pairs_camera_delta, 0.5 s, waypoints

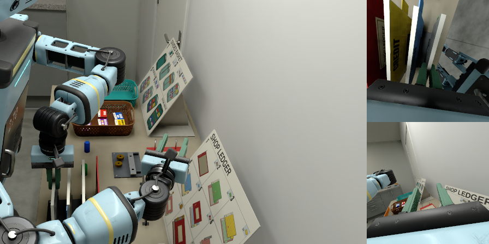R -22 50 1181, 23 -61 75, 97 21 -13, 44. L -370 178 1293, -11 86 50, -98 0 -22, 8. Base. Camera 965, 11 -86 -50

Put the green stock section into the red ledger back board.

R: position x=+0 y=+0 z=+0 rotation rx=-0.1 ry=+0.0 rz=-0.5 | L: position x=+3 y=-26 z=-15 grip=-8 | base forward=+0 left=+0 turn_left=+0.0
